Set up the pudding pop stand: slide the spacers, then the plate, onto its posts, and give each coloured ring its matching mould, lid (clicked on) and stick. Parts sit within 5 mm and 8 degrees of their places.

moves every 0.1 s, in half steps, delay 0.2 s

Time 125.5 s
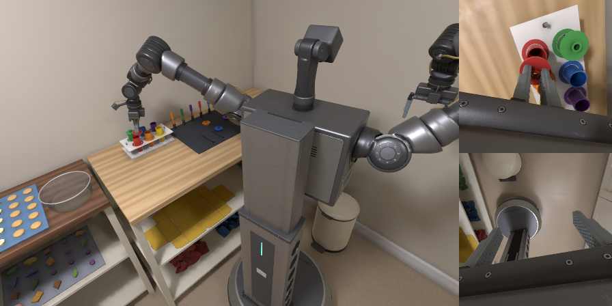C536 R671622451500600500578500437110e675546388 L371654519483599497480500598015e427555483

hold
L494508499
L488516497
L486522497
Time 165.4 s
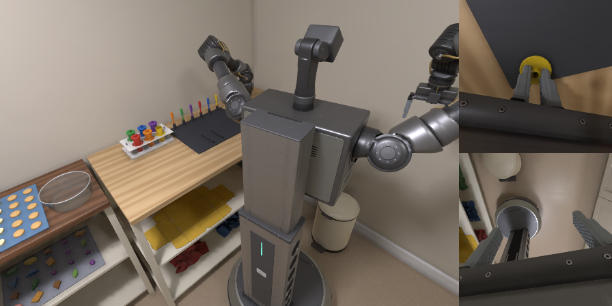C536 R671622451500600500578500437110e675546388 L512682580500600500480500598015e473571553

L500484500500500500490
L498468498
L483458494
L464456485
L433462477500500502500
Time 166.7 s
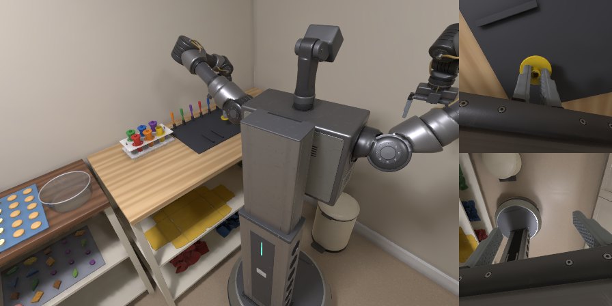C536 R671622451500600500578500437110e676546388 L482668570497600500480500598015e445565531

L390476461499500506500
L389476459499500506500
L392478461499500506500
L392478461499500506500
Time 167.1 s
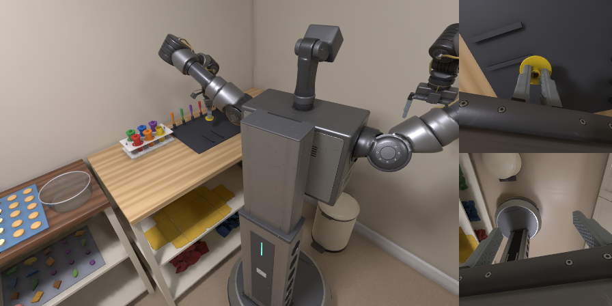C536 R671622451500600500578500437110e675546388 L457663561493600499480500598015e436560517

L392478461499500506500
L390476461499500506500
L390476461499500506500
L390478461499500506500e500482462
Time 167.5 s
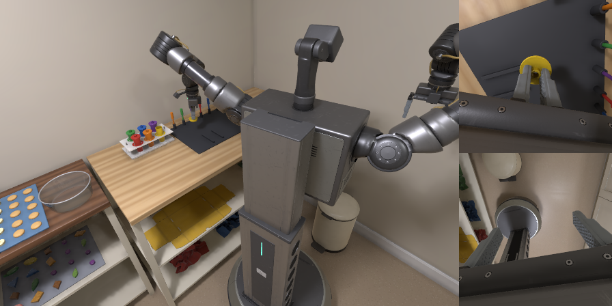C536 R671622451500600500578500437110e675546388 L438659555490599498480500598015e433555504

L392482463499500506500
L392484463499500506500
L398488464499498506500
L421498472
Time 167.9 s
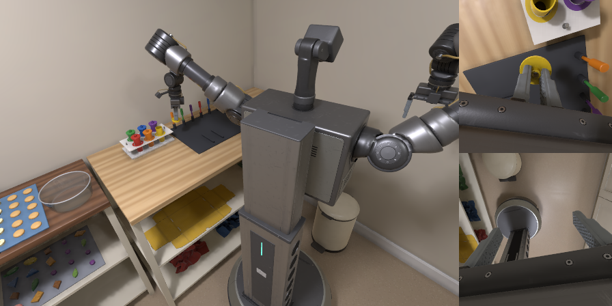C536 R671622451500600500578500437110e675546388 L416655547486599497480500598015e432552496

L448508481500500502500
L477508492
L494504497
L500500500
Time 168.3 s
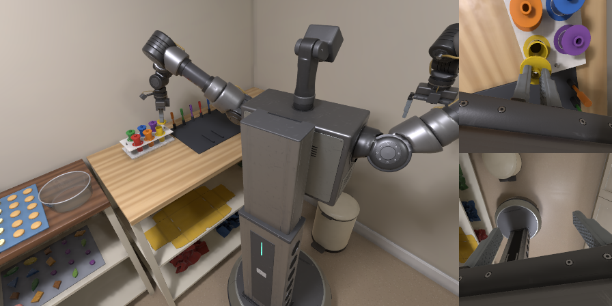C536 R671622451500600500578500437110e675546388 L397654541484599497479500598015e430553493

hold
hold
L494510499
L488518497498500502500
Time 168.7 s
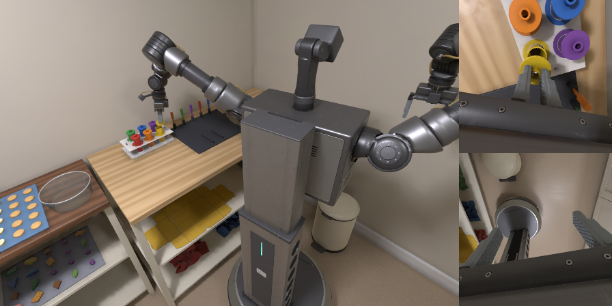C536 R671622451500600500578500437110e675546388 L396654540483599497480500598015e430553492

L488524497
L490520499
L494514499
L494508499
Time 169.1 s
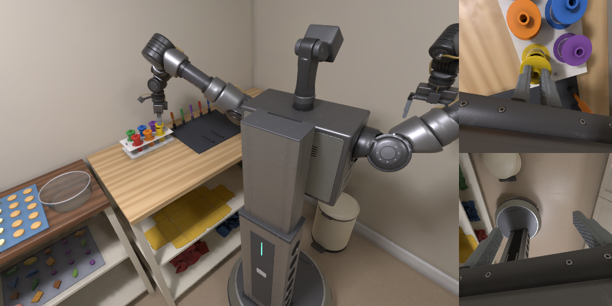C536 R671622451500600500578500437110e675546389 L394658540482598496480500598015e429555494

L494502497
L494500499502500498500
L494502499503500492500
L496504498504500483500
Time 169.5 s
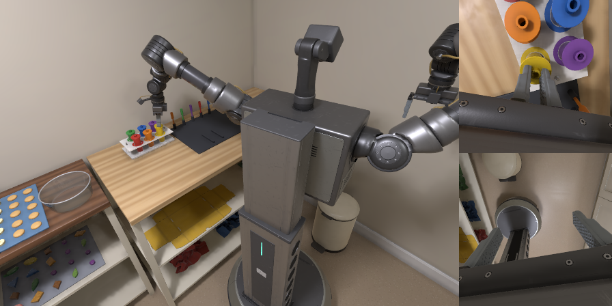C536 R671622451500600500578500437110e675546389 L393659540482598496480500598015e428557494

L498506498506500477500
L500504500506500475500
L500504500504500483500
hold
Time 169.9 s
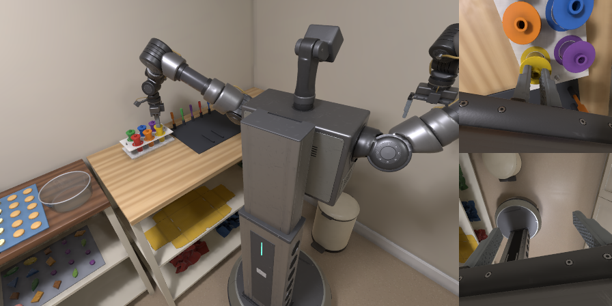C536 R671622451500600500578500437110e675546388 L392660539494600499480500598015e426559492

hold
hold
hold
L500506500
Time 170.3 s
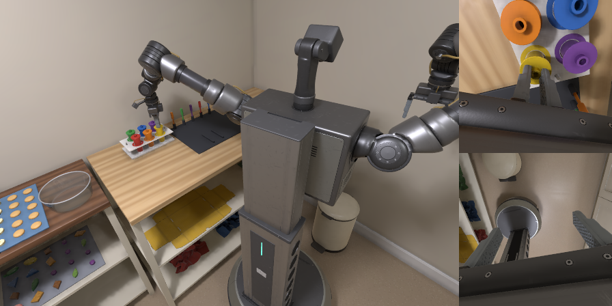C536 R671622451500600500578500437110e675546388 L392660540499600500480499598015e425561491

L498516500
L498520502
L498526502
L496532502
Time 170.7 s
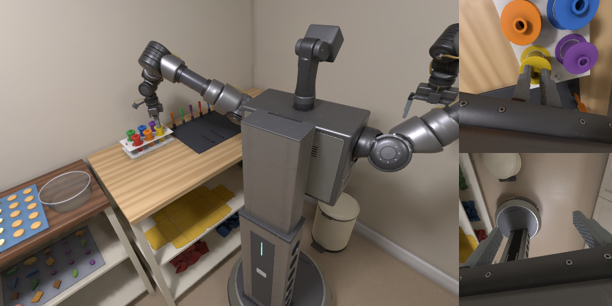C536 R671622451500600500578500437110e675546389 L392661540499600501480499598015e424561491

L496534504498500498500
L496534504
hold
hold
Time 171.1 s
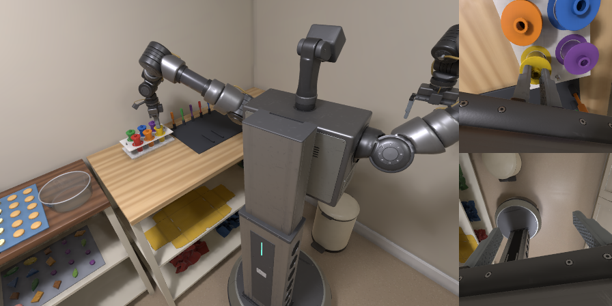C536 R672623450500600500578500437110e676546389 L392661539499600501479499598015e424562492

L498524502
L498514502
L500506502
L500502502498500500519
hold
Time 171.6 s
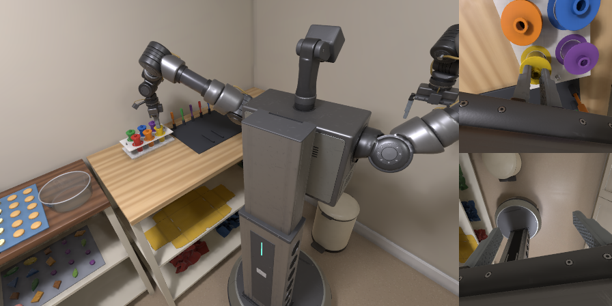C536 R671623451500600500578500437110e676546388 L392661539499600500479500598015e424562492

L500500500
hold
L500498500
L500484500
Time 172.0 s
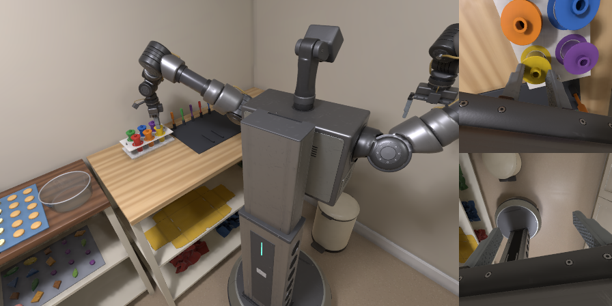C536 R671622451500600500578500437110e675546388 L392661540499600500479500598034e425561492

L502464504
L508434515
L517416530500500500503
L532422557
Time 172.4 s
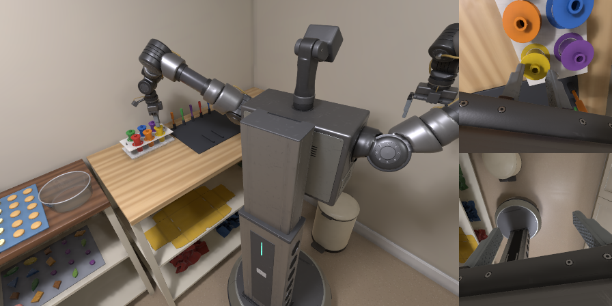C536 R671622451500600500578500437110e675546389 L393657540499600500479500598034e426559492

L544448580
L550482597
L552506601
L552522601
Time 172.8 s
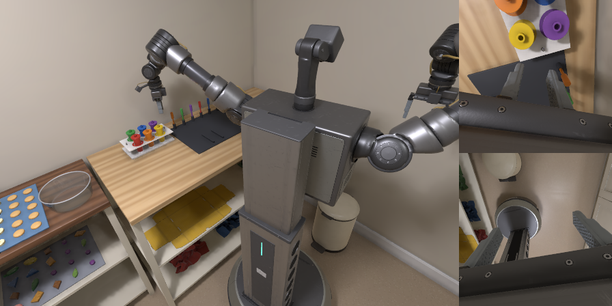C536 R671622451500600500578500437110e675546388 L399643552499600500479500598037e432553498

L552528599
L552532597
L549534592
L537536569
